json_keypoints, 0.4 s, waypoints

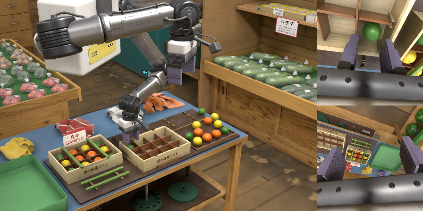R 536 -313 608, 0 0 -100, 0 -100 0, 94. L 153 83 95, 0 0 -100, -50 -87 0, 39. Base. Camera 901 -1306 1019, -36 82 -44, 92 40 0
{"right": {"points": [536.4, -313.2, 728.1, 536.4, -256.3, 608.1, 536.4, -370.3, 608.1]}, "left": {"points": [152.3, 83.5, 215.1, 137.9, 57.8, 95.1, 167.5, 108.9, 95.1]}, "base": [0.0, 0.0, 0.000]}

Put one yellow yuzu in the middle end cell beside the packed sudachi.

{"right": {"points": [536.7, -313.0, 728.2, 536.7, -256.0, 608.2, 536.7, -370.0, 608.2]}, "left": {"points": [221.2, 135.7, 232.1, 195.4, 112.8, 112.1, 247.5, 158.0, 112.1]}, "base": [-0.1, -0.2, 0.000]}
